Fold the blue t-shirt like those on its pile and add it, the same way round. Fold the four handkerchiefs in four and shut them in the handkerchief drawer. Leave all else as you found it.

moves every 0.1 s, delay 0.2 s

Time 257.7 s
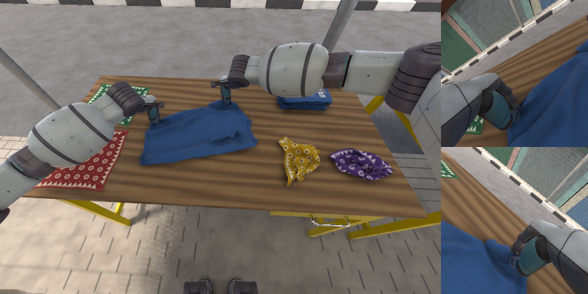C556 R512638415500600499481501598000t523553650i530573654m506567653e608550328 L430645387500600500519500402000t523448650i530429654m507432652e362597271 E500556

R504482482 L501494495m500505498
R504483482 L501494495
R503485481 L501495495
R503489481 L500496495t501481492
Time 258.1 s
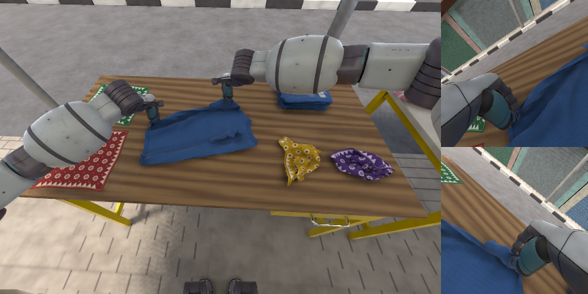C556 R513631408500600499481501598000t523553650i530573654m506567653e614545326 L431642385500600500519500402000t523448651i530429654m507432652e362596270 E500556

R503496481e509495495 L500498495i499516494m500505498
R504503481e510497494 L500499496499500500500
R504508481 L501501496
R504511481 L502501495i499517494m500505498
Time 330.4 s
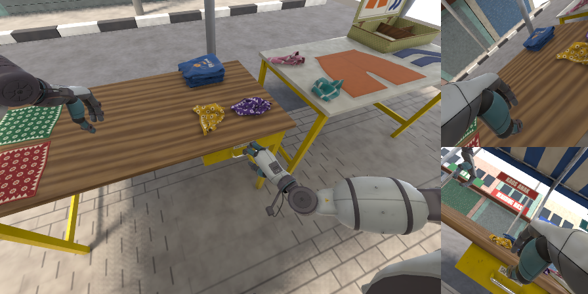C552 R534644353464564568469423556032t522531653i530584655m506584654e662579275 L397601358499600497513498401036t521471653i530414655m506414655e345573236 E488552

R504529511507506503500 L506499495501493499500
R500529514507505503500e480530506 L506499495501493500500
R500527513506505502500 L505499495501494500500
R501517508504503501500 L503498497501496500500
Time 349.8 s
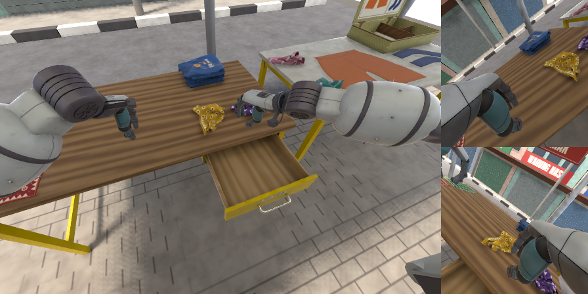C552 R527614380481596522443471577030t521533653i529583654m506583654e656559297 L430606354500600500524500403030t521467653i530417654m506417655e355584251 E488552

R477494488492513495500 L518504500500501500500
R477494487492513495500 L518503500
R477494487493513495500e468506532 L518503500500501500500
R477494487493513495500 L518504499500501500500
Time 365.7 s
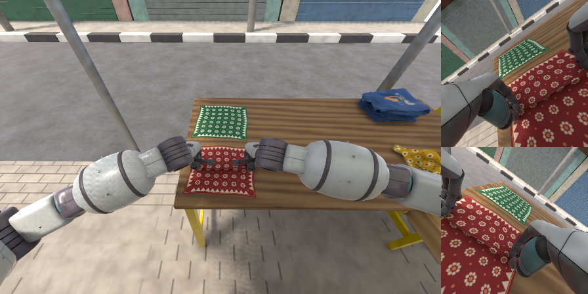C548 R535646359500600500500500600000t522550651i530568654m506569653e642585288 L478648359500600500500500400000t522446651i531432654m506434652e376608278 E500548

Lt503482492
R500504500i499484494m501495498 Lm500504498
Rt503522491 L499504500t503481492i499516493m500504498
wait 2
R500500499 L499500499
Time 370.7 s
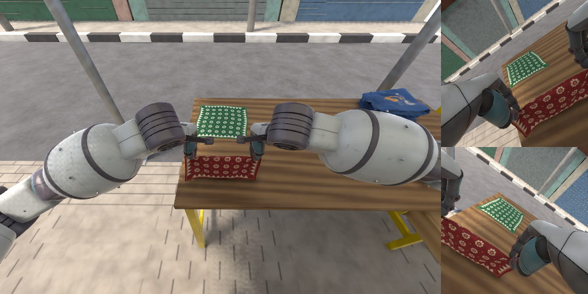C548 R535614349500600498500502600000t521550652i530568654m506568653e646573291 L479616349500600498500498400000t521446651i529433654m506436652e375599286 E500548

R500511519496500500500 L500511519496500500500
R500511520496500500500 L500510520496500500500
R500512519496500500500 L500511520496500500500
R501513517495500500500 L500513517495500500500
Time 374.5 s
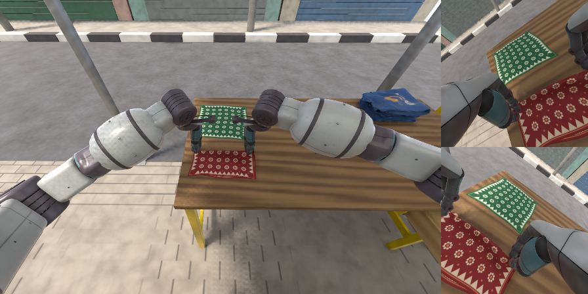C548 R535634374500597474500526597000t521551652i530568654m506568653e633578301 L478636373500596474500474404000t521450652i530436655m506437653e387601295 E500548

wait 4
R500506505498500500500 L500500502m500499501
R500513510496500500500 L500499503t500504500i500496500m500493501
R501516513495500500500 L500498504t500515501i500486501m500485501
R501515513496500500500 L500498505t501519501i501481501m500481501
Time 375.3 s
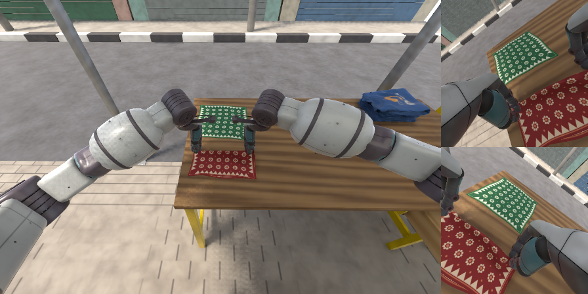C548 R535635374500596473500527596000t521551652i530568654m506568653e633578302 L478636374500596474500474404000t521450652i531435655m506437654e387601296 E500548

R501512511497500500500 L500498504t501518501i499481500m500487500
R500509508 L500497504m500488500
R500507507499500500500 L499497504
R500507507 L499498504
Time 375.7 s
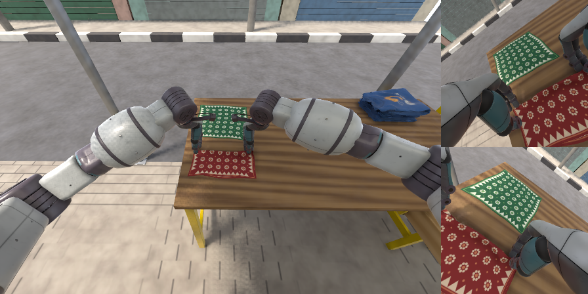C548 R535641379500594467500533594000t521551652i530568654m506568653e629580304 L478635375500596473500473404029t521467653i531418656m506419655e388601296 E500548

R500504507t502515495i499488496m500498499 L500498505
R500500506t501503499i500497499m500501501 L500497507
R500498505t500491501i500506500m500507501 L500497505
R500498505t500494501i500503500m500504501
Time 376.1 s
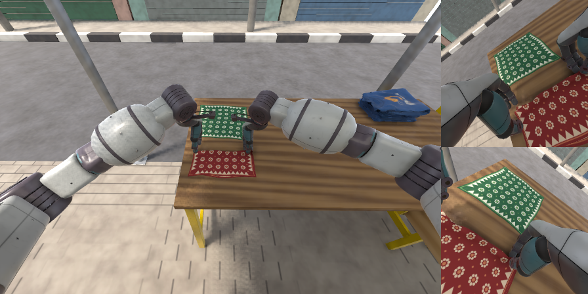C548 R535644382500594466500534594000t521551652i530569654m506568653e627581305 L478634377500596474500474404040t521472653i530412655m506412654e388600297 E500548

R500498505t500490502i500507501m500506501
R499498506t500496501i500503501m500502501
R500499506t500494500i500505500m500505500 L500499503
R500498505t500493500i500507500m500507500 L500498506
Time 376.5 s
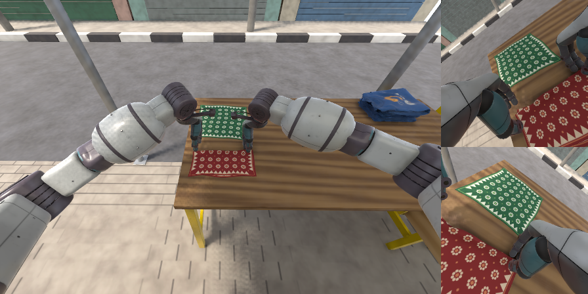C548 R535643384500594466500534594009t521544653i530573654m506573654e626581306 L478633379500596474500474404040t521472653i530412655m506412655e389600298 E500548

R500497505t500490500i500510500m500510500 L501498508
R500496504t500491500i500509500m500509500 L501498508
R501492505 L501497507
R501488505e500492504 L500497507
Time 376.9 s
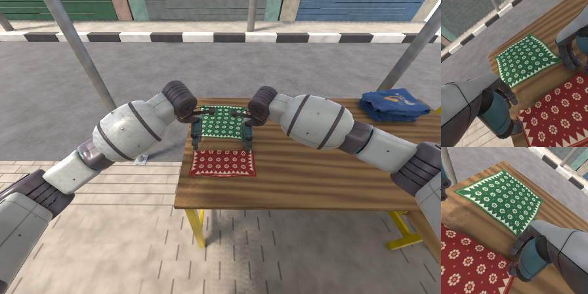C548 R535642386500594466500534594025t521535653i530581655m506581654e625581307 L478633380500596473500473404040t521472653i530412655m506412655e390599299 E500548

R500485505e499490505 L500498506
R500484504e499491505 L500499505
R500482505 L500499504
R500483504 L500499503
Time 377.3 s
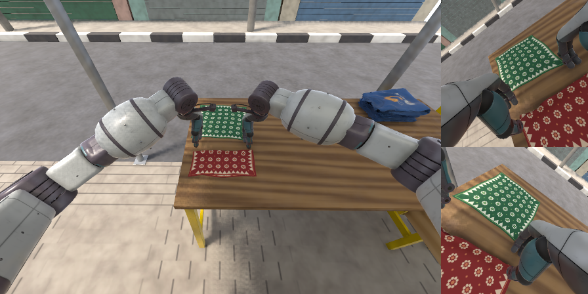C548 R535638388500594466500534594036t521530653i530586655m506586654e624578309 L478632383500596473500473404040t521472653i530412655m506412655e391599301 E500548

R500489502
hold
R500500500
hold
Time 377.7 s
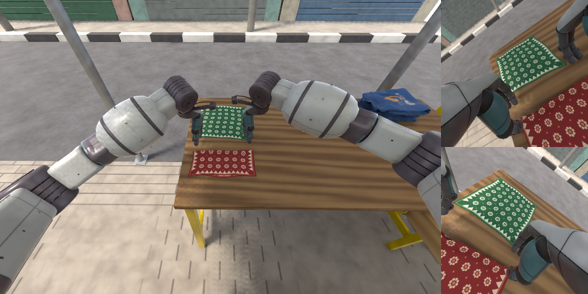C548 R535631390500594466500534594036t521530653i530586655m506586654e624575310 L479631385500596474500474404040t521472653i530412655m506412655e392598301 E500548

R500500502t500498500i500502500m500502500 L500500503
R500499511502501500500 L500499515502501500500
R500498521505501500500 L501499529504501500500
R500498527507501500500 L501499536504501500500
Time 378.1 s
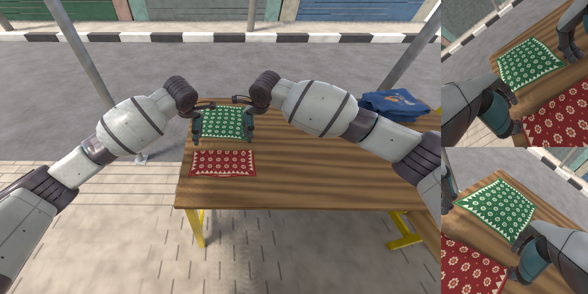C548 R535631391500594466500534594038t521529653i530587655m506587654e624575310 L479631386500597474500474403040t521472653i530412655m506412654e392598302 E500548

R500499528507502500500 L501499537504501500500e511492512
R500498527507502500500 L500499537505502500500e510492512
R500497527507501500500 L501498537506502499500e511493511
R500497527507501500500 L500499536506501499500
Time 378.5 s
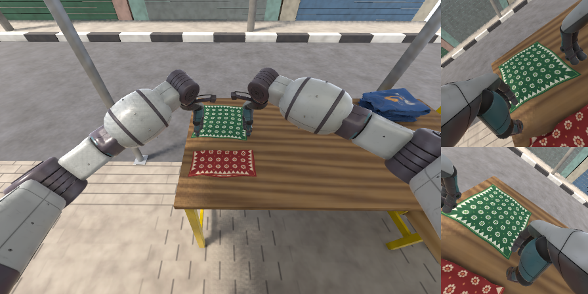C548 R535630402499597475502525597040t521528653i530588655m506588654e621575312 L479631400499598479498479402040t521472653i530412655m506412655e396596306 E500548

R500497527507502500500 L500498537506501500500
R501499526507502499500e493497505 L501500537505501500500
R500500526508501500500 L501500536505501500500
R499503526507501500500 L500504531506501500500
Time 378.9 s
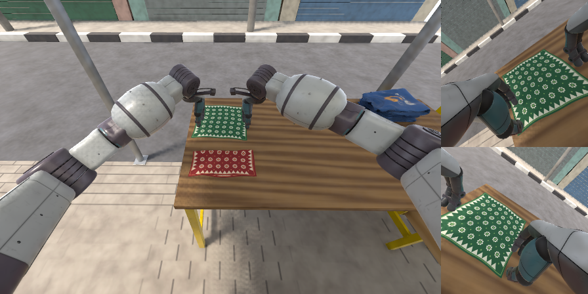C548 R535629414499599483504517599040t521528653i530588655m506588654e617575315 L479630416499599486496486401040t521472653i530412655m506412655e402593311 E500548

R499510524506501500500 L499509526506502500500
R499512523506501499500 L499513523506501499500
R499513523506501499500 L498512524506501499500
R499513523505502500500 L499513524506501500500
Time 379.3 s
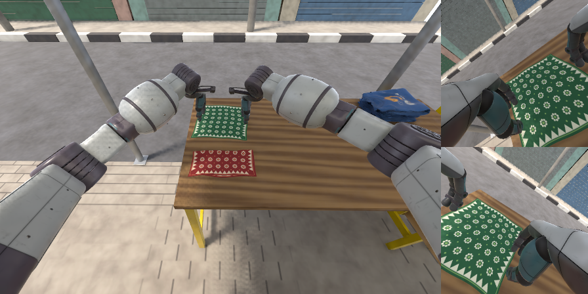C548 R535631425499600492506508600040t521528653i530588655m506588654e613575317 L479633429499600492494492401040t521472653i530412655m506412655e408592315 E500548

R498513522505501500500e488504505 L500512522506501500500
R499513515e492503503 L500513515e505501502
R500513507e495504501 L499512508
R500512503 L500511504
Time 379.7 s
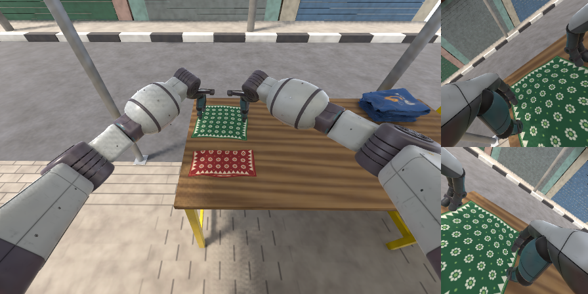C548 R534636434500600499507501600040t521528653i530588655m506588654e607577319 L478638439500600499493499400040t521472653i530412655m506412655e412592316 E500548

R500512502 L500512502
R500512503 L500513502
R500512503 L500512503
L500507502
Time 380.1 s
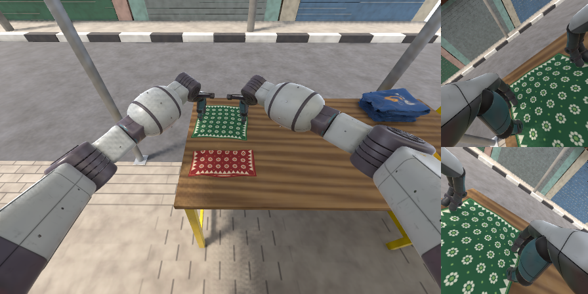C548 R534641436500600499507501600040t521528653i530588655m506588654e605579320 L478643440500600500493500400040t521472653i530412655m506412655e414593317 E500548

R500503500
hold
hold
R499501500m500499500 L501501501
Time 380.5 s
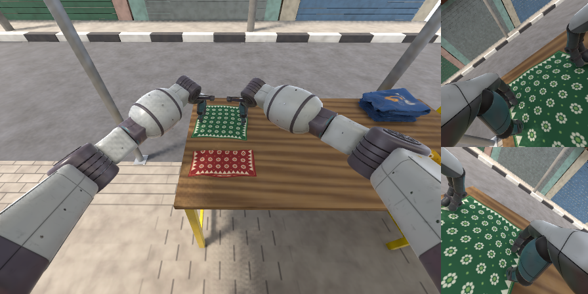C548 R534644437500600499507501600040t521528653i530588655m506588654e604580320 L478645441500600500493500400040t521472653i530412655m506412655e415594316 E500548

R499502501501501500500 L502503502
R499503500 L502503502
R499503500 L502502501
hold
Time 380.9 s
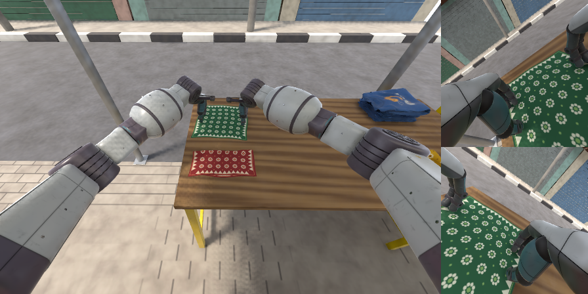C548 R534644437500600500508500600040t521528653i530588655m506588654e603581320 L478646441500600500493500400040t521472653i530412655m506412655e416594317 E500548

L501501500
hold
hold
hold
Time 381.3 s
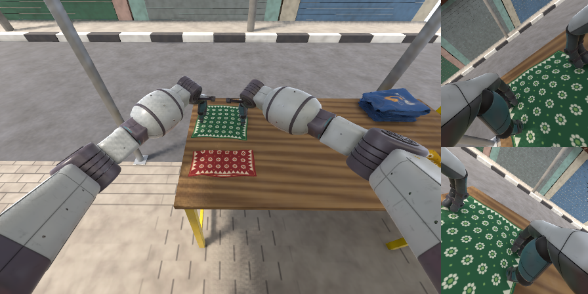C548 R534645437500600500508500600040t521528653i530588655m506588654e603581320 L479646442500600500493500400040t521472653i530412655m506412655e416594317 E500548

R500501500 L500501500
R500503500 L500502500
R500504500 L500503500
R500504500 L500504500
R500504499 L500504500
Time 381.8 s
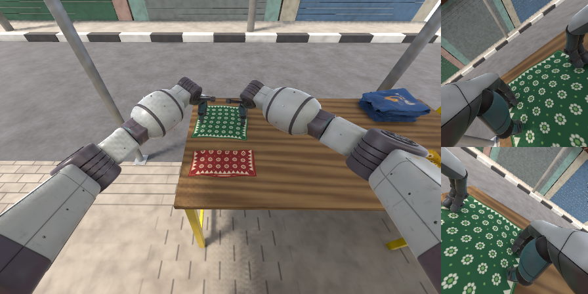C548 R534645437500600500508500600039t521528653i530588655m506587654e603581320 L479647442500600500493500400040t521472653i530412655m506412655e416594317 E500548

Rm500501500 L500504501
R500504500i500499500 L500505501
Rt501500500i500499500
R500505500
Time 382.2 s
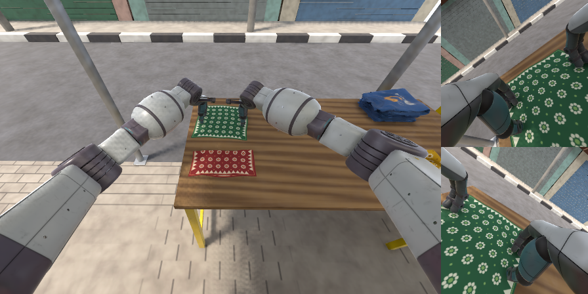C548 R534646437500600501508499600040t521528653i530588655m506588654e603582320 L479648442500600500493500400040t521472653i530412655m506412654e417595317 E500548

Lt500499500
Ri500499500m500500501
Rt501500501
Li500500499
Ri500499500
Rt501502500i500498500m500498500 L499504501t500498500i500503500m500502500
R500505500t501504500 Lt500497500i500501500m500501500
Rt501509498i500495499m500497499 L500504500t501490498i500505499m500503499
R500504500t501514497i500492499m500496499 Lt501482496i500509498m500505498
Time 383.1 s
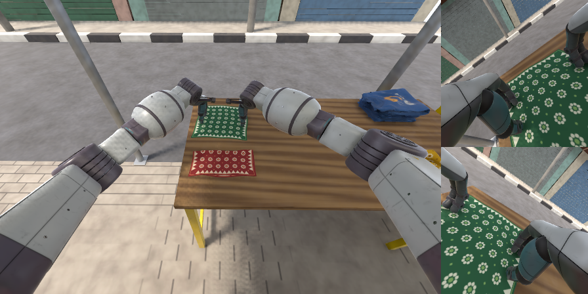C548 R534645437500600501508499600037t521529654i530587655m506587655e603582320 L479648442500600500493500400038t521472653i530413654m506413654e417595317 E500548

Rt501514496i500491498m500495498 Lt502480495i500512497m500507498
Rt501515496i500490498m500494499 L499503501t502480494i500512497m500507498
Rt501509498 L499503500t501488497m500505499
R500503499t500504500i500497500 Lt500496500i500504500
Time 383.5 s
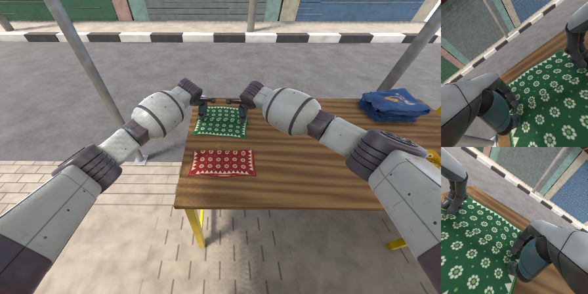C548 R534646437500600501508499600017t522543650i530578653m506582653e603582319 L479648442500600500493500400012t523454649i530424652m506419652e417595317 E500548

Rt500499501m500499500 L500502500t499503502i500500501m500501501
R500503500t499496502i500502501m500500501 L500503500t499506503i500498502m500501502
R500504500t499495502i500502501 L500504500t499507503
Rt499494502i500503501 Lt499507503i500497502
